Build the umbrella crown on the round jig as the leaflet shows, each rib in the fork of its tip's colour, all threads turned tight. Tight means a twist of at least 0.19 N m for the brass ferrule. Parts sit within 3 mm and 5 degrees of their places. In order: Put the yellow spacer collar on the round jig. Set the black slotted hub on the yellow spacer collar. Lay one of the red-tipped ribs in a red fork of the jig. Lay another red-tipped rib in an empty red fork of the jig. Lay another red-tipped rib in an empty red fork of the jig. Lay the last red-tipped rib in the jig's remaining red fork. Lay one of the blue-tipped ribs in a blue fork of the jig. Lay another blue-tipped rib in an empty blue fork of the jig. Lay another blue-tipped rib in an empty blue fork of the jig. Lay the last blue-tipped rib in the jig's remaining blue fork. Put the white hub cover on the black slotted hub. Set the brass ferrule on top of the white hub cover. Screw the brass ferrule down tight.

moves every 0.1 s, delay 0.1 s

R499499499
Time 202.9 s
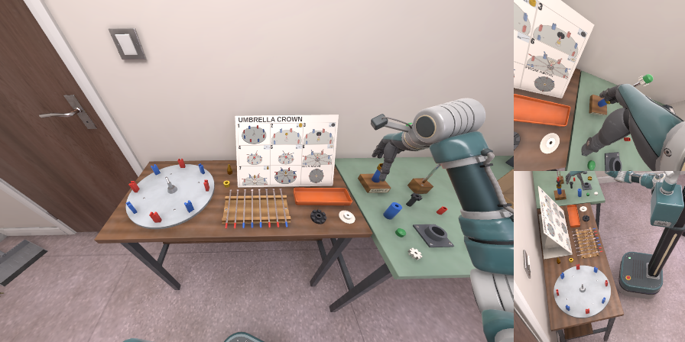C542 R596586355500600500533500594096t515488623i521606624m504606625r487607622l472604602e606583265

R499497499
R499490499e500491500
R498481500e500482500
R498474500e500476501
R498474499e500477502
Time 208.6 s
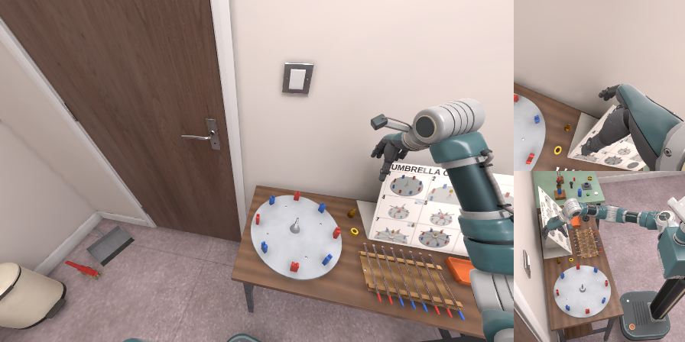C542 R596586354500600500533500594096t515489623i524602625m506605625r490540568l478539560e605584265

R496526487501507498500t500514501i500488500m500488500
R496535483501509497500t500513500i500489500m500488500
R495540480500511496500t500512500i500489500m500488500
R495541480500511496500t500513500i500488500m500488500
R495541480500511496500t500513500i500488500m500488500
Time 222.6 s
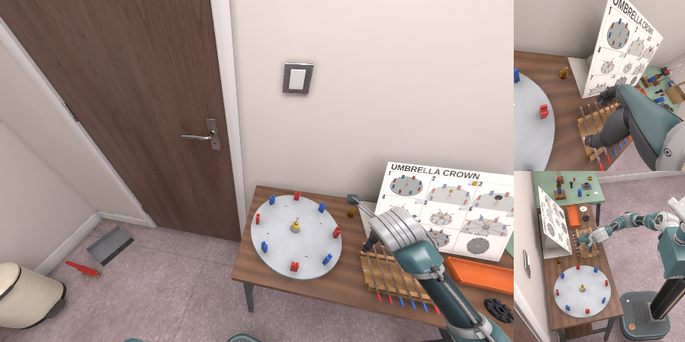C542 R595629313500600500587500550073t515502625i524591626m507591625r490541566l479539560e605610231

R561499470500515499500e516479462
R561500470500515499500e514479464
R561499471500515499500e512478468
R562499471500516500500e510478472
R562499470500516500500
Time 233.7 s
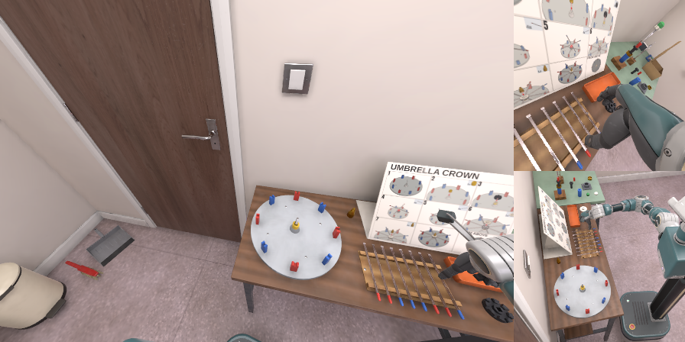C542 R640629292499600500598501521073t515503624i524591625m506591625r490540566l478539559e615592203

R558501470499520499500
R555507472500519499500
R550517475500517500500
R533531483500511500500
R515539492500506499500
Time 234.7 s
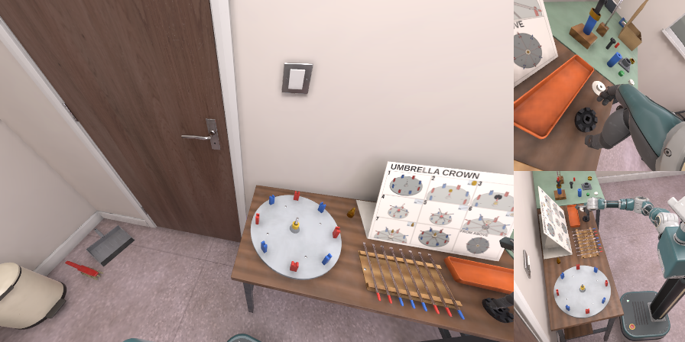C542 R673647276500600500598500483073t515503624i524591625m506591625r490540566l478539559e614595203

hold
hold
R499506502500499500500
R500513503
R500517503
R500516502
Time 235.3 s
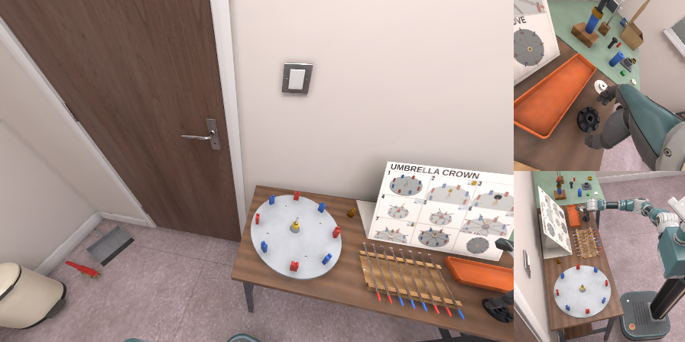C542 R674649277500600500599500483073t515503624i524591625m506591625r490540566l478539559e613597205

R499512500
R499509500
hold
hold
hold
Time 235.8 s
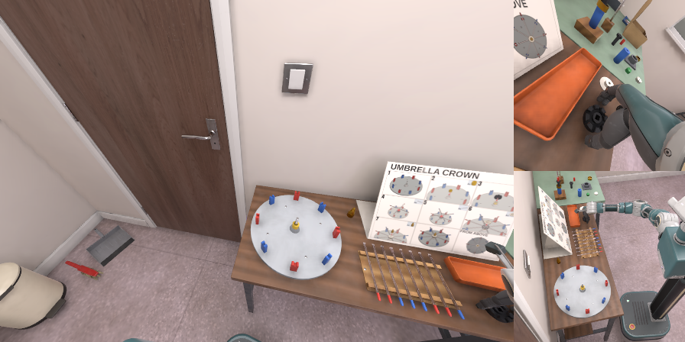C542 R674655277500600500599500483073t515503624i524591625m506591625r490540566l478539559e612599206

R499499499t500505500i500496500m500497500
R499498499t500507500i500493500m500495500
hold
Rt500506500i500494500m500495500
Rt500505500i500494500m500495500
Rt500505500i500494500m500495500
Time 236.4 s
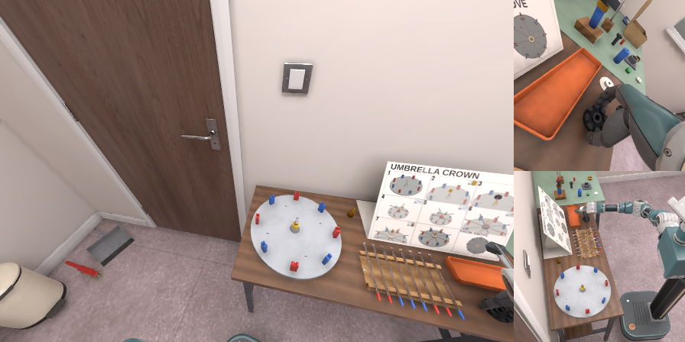C542 R674655277500600500599500483060t515510624i524584625m506586625r490540566l478539559e612599206

Rt500504500i500495500m500495500
Rt500499500i500500501m500495500
Rm500495500
Rt500501500i500499500m501500500
Rt501512499i499494499m500497499r500500499
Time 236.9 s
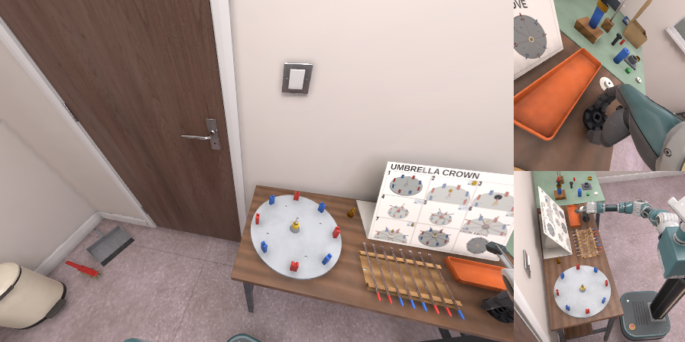C542 R674655277500600500599500483053t515511624i524580626m506579625r490540566l478539559e612599206

Rt501523497i499490498m500493498r500500497l501500497
Rt502528495i499487498m499488497
Rt502526495r500500497
Rt502526495i499485498m500487497r500500497l501501498
R499496500l501501498
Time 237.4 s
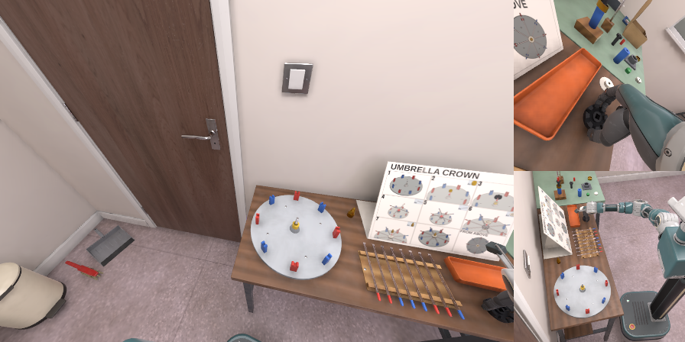C542 R674655277500600500599500483048t515515624i524579625m506579625r490540563l479539556e612599206

R499492500r500500497l500501498
R499486500e504492499
R498480499t502527494r500501497l500500498
R499478499
R499480499l500501498
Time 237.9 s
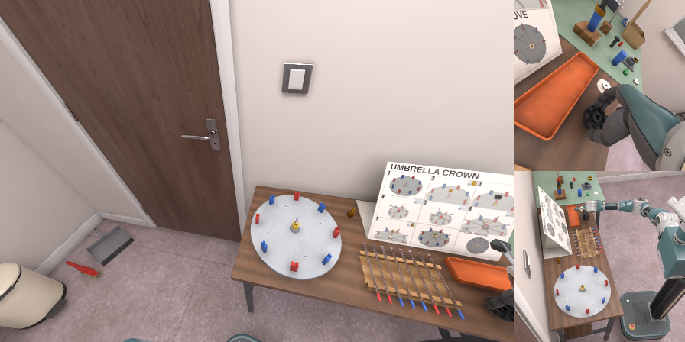C542 R674650277500600500599500483048t515515624i524578625m506578625r491540559l479540554e613597205

R499487500r499501498
R499493500
hold
Ri498486498r500502499l500501499
hold
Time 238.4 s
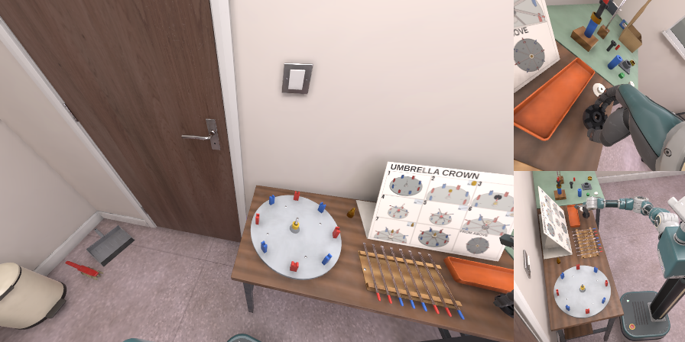C542 R674645277500600500599500483048t515515624i524578625m506578625r490543556l478542551e614595205

R498497499
R498490499
R498479500500499500500
R492467503500497500500
R482460507500494500500
R465468515500489500500
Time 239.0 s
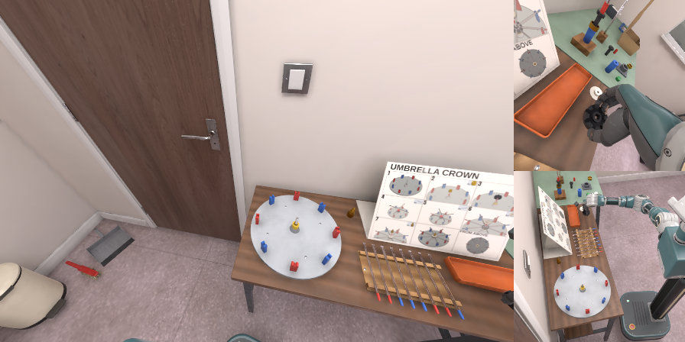C542 R672636278500600500599500486048t515515624i524578626m506578625r490543556l478542551e615592204

R450482523500484500500e501495496
R441494527500481500500
R439498528500480500500
R439501528500480500500
R440499528500481500500
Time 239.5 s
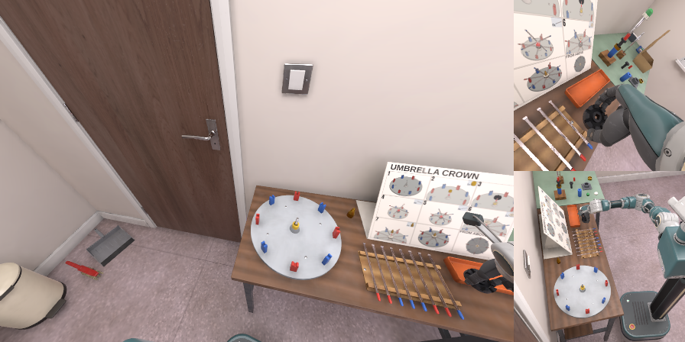C542 R646629290500600500599500515048t515515624i524578626m506578625r490543556l478542551e616591203

R439499528500481501500
R439499528500480501500
R439500528500480500500
R440500528500480500500
R439500528500480500500e492516528
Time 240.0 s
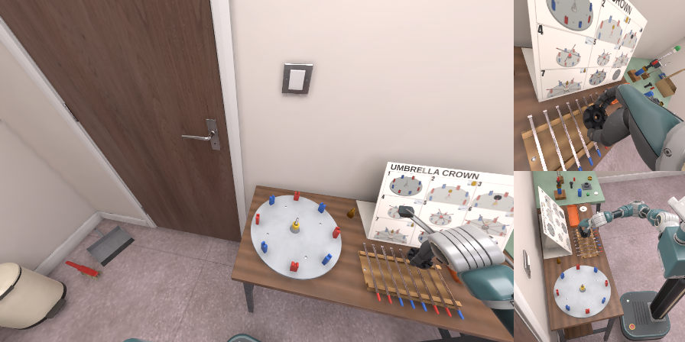C542 R616629304501600500588500548048t515515624i524578626m506578625r490543556l478542551e613599212

R439500527500481501500
R439499527500481501500
R439499528500480500500
R439499528500480500500
R439500528501480500500
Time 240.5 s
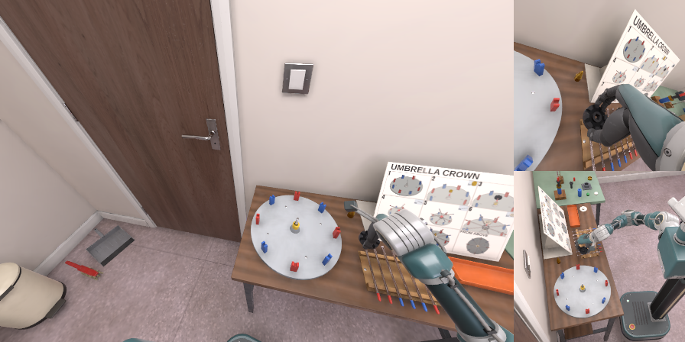C542 R586629318501600500566500575048t515515624i524578626m506578625r490543556l478542551e607608228

R440500527501481501500
R440500527500481501500
R439499527500481500500e478505538
R440499527500481500500e478502537
R446499524500482500500
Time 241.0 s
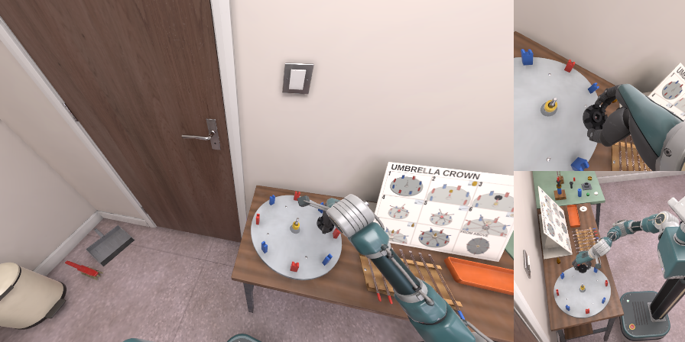C542 R556629331501600500538500593048t515515624i524578626m506578625r490543556l478542551e596614248

R455500520500485501500
R468501514501490501500
R479502508501494500500
R490501504501497500500
hold
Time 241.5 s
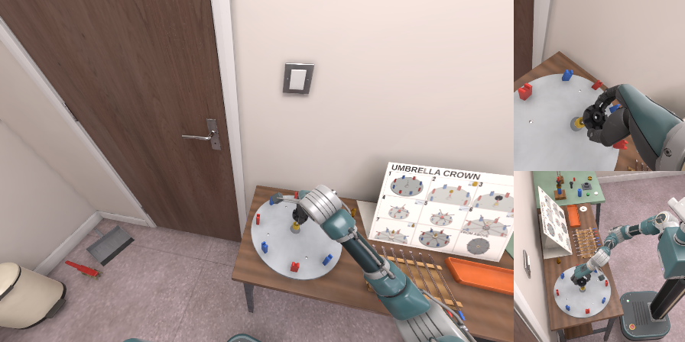C542 R538630339500600500519500598048t515515624i524578626m506578625r490543556l478542551e587614259

hold
R499500499500500500500
hold
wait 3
R498502497
R497505496500499501500
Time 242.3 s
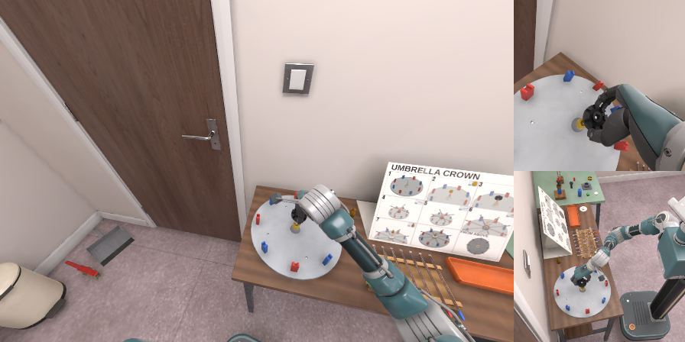C542 R538630339500600500518500598048t515515624i524578626m506578625r490543556l478542551e586614260

R497506496
R499505499
R500504500
R501504501
R500503500
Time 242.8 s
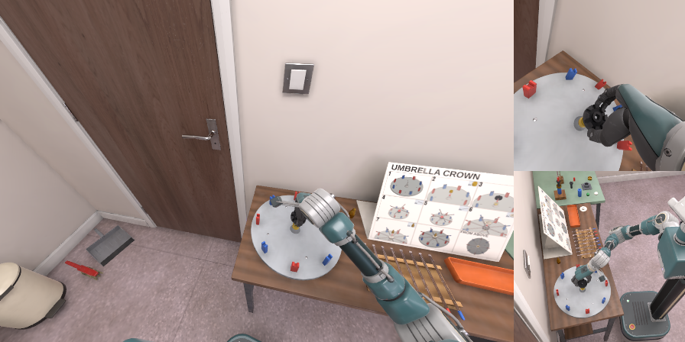C542 R538633339499600500517500598048t515515624i524578626m506578625r490543556l478542551e587616258

R499502499
R498501499
hold
hold
hold
R499505500
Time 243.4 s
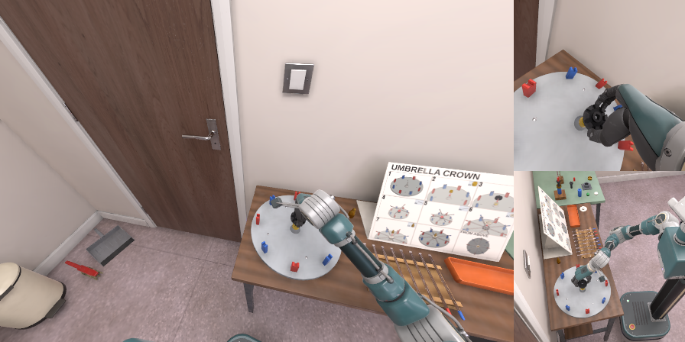C542 R538634339499600500518500598048t515515624i524578626m506578625r490543556l478542551e587616257

R499511499
R499515499
R499514499
R499512500
R499510500
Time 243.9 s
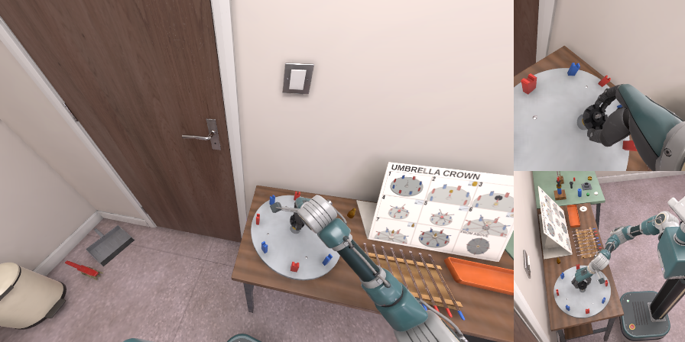C542 R538640338499600500518500598048t515515624i524578626m506578625r490543556l478542551e586618255

R499508500
R499508499
hold
hold
hold
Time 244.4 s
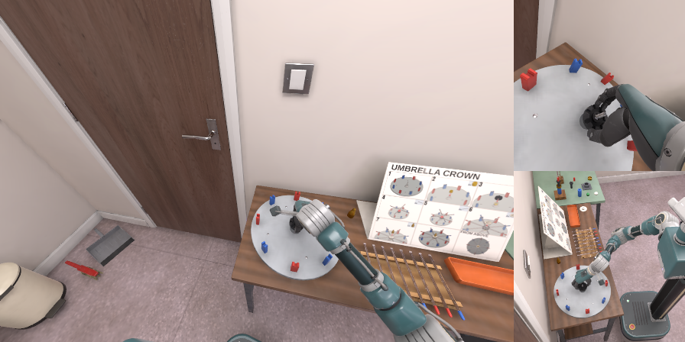C542 R538643339499600500518500598048t515515624i524578626m506578625r490543556l478542551e586619254

R499500500t502520496i499490498m500491498
Rt501507500i500497500m500497500
Rt500499500i500501500m500501500
Rt500499500i500501500m500501500
Rt500499500i500502500m500502500
Rt500498500i500502500m500502500
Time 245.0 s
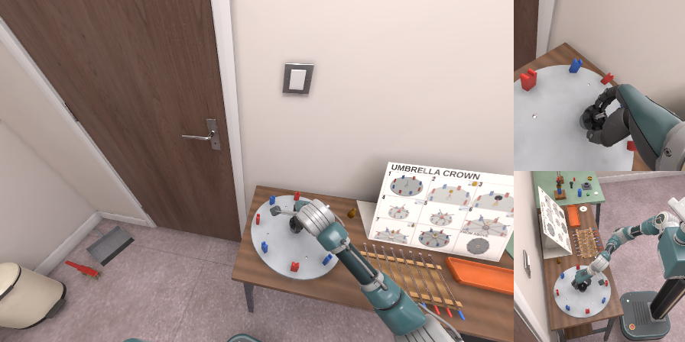C542 R538643339499600500518500598052t515512624i524580626m506580625r490543556l478542551e586619254

Rt500495500i500505500m500506500r500499501l500499501
Rt500492500i500507500m500507500r500499502
Rt500495500r500498506l500499504
Rr500499504l501497505
Rr500498507l501498506
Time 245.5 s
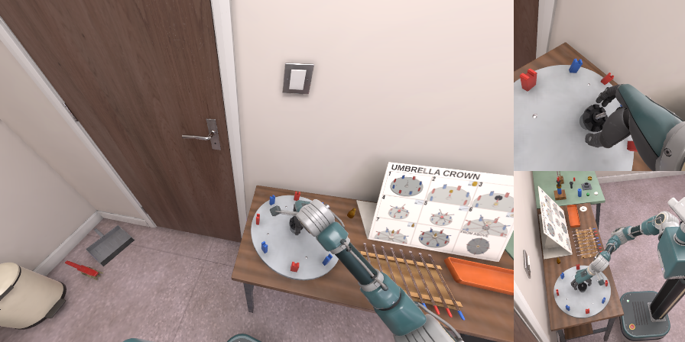C542 R538643339499600500518500598066t515506625i524587626m506587625r490541559l478541553e586619254

Rr500499505
R499498499t500501500l500501503
R499494499r500500502l500500502
R499488499
R498479500
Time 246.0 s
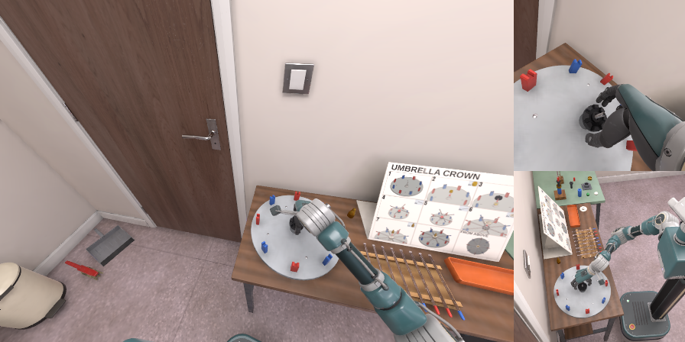C542 R538642339499600500518500598066t515506624i524587626m506587625r490540566l478539559e586619254

R498473500e504490512
R499474500
R499480499
R499489499
hold
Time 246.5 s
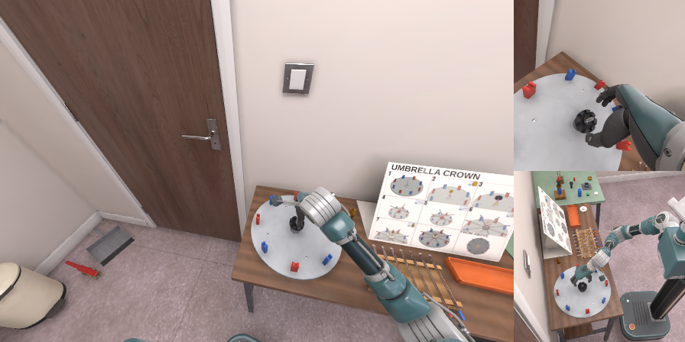C542 R538631339499600500517500598066t515506624i524587626m506587625r490540566l478539560e587615258

hold
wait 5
R507498496500503500500t500505500i499495500m500494500
R517495492500507500500t500511500i499489500m500489500
R532495487500514500500t500511500i500489500m500488500
R544497482500519500500t500511500i500488500m500488500
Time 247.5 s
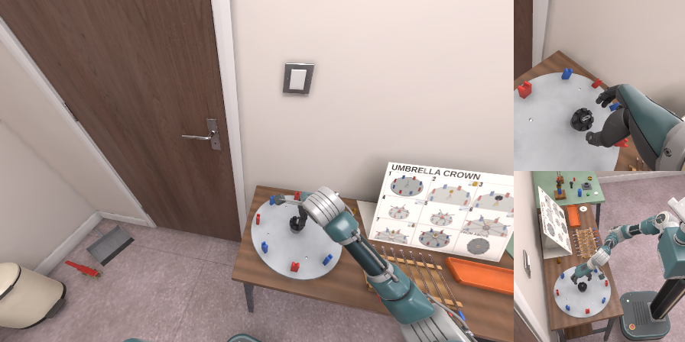C542 R541630337499600500522500598056t515511625i524582626m506582625r490540566l478539560e588615257

R554500478500523500500t500510500i500487500m500488500
R560500476500526499500t500509500i500487500m500488500
R562500475500527499500t500510500i500494500m500495500e522494470
R562499475500527499500t500504500i500495500m500495500e521492471
R562499475500526500500t500504500e519491471
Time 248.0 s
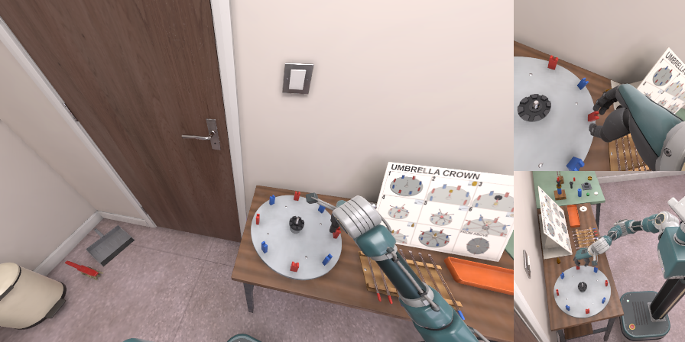C542 R568630327499600501558500581023t515526625i524564626m506564625r490540566l478539560e598614244

R561499475499526500500t500502499i500497499m500498499e515491473
R562500475499527499500t500510497i499495498m500495498r500500498l501500498e514491475
R562500476499527499500t500501500i500499500m500499500r499500500l501500500e512491477
R562500475500527499500t500505499i500498500m500498500r500500499l500500499e511490479
R561499475500526500500t501508498i500497499m500497499r500501498l500501498
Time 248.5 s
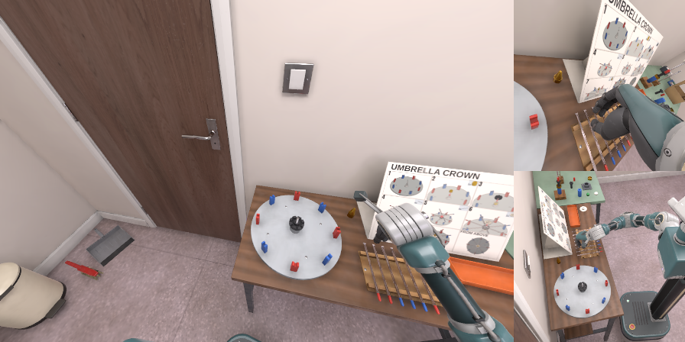C542 R600630315499600500588500547010t515534623i523559625m506560624r490540565l479539559e605609230

R561499475500526500500t500499501i500502500m500502501r500500501l500500501
R561499476499526499500
R561501476499527499500r500500502l500500502
R558506477499525499500m500501500e506492495
R545519481500520499500e503497494
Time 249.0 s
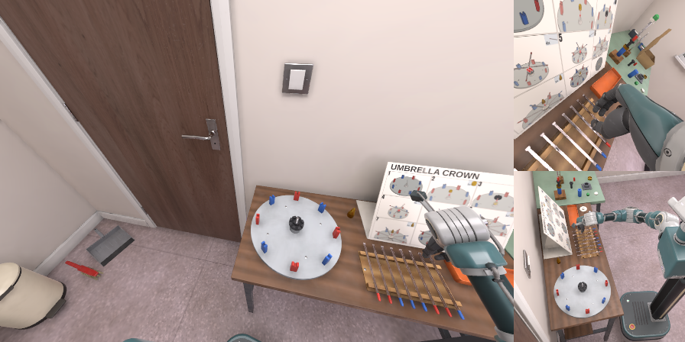C542 R632630304500600500600500502013t515533624i523561625m506562626r490540566l479539560e609605223

R529531487500513499500t500499500
R512532494
R502524498
R498512500500500499500
hold
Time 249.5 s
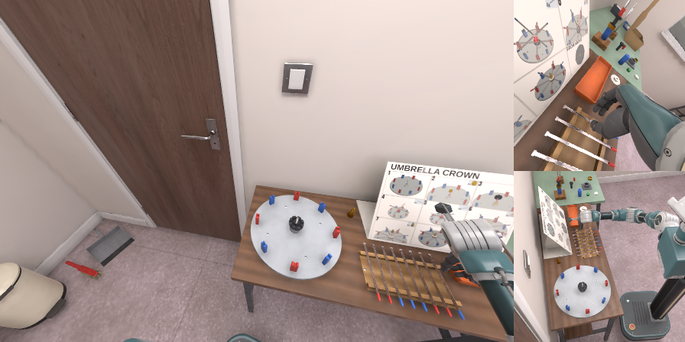C542 R646642298500600500598500482015t515532625i523562625m506562625r490540566l478539560e608606221

hold
hold
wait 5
R491504501
R483509502
R481516502
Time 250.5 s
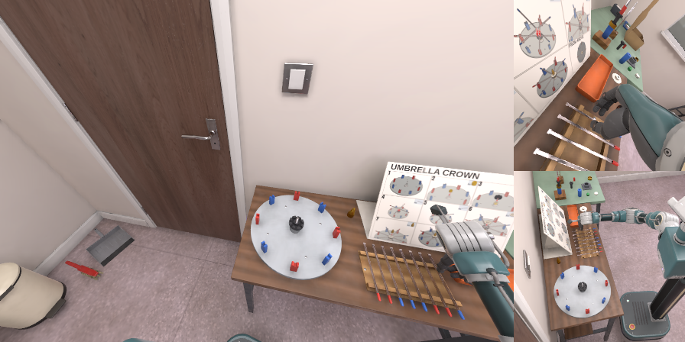C542 R644644299500600500598500481015t515532625i523562625m506562625r490540566l478539560e608607221

R485517502
R492516501
R496512500
R499506499
hold
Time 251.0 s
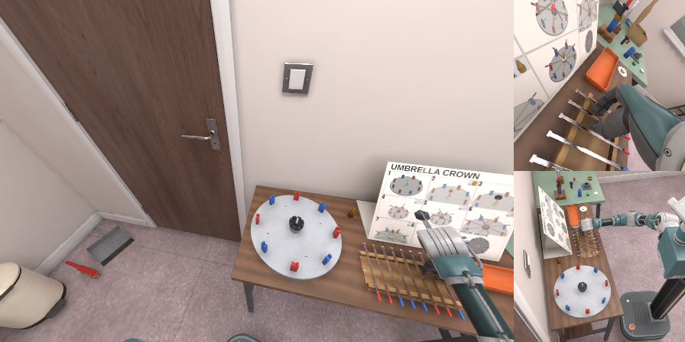C542 R639652299500600500598500482015t515532625i523562625m506562625r490540566l478539560e605611221

hold
hold
Rt500506500i500496500m500496500
hold
Ri500496500m500495500
Rt500505500i500495500m500495500
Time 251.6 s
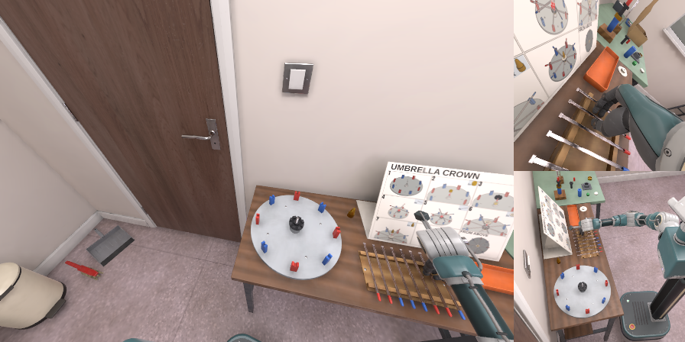C542 R640652299500600500598500482007t515536625i523558625m506558625r490540566l478539560e605611221

Rt500505500m500495500
Rt500503500i500495500m500495500
Rt500505498i500498499m500498499
Rt501512495i499496498m499496497r500500498l501500498
Rt502518493i498494497m499494496r500500497
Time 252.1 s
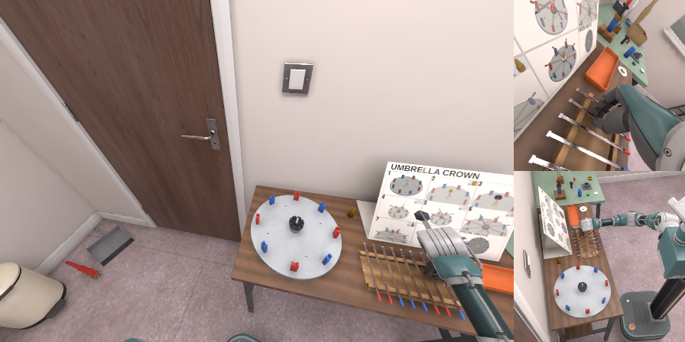C542 R640652299500600500598500481002t515538625i524555626m507555626r490540566l478539560e605611221

Rt502518493i498492497m499492496l501500497
R499496500r500500497
R499490500r500500497l500500498
R499479500r500500497l500500498
R498467499r500500497l500500498
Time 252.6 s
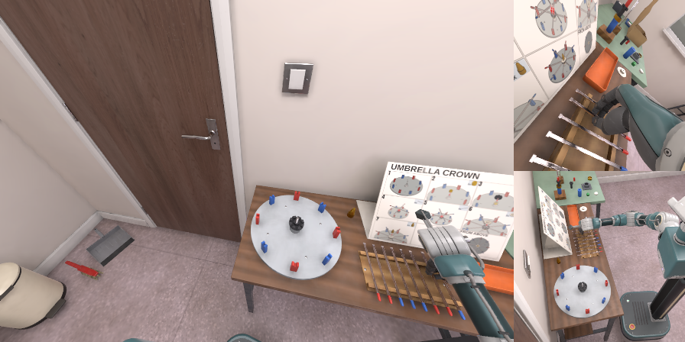C542 R640650299500600500598500481000t515540624i524555625m506555625r490540561l479539556e605611221

R493457502500495500500e511485503
R485450509500487500500t501516494r500501497l500501498
R474458516500477500500
R464477522500467500500
R458493525500462500500r499501498l500501498
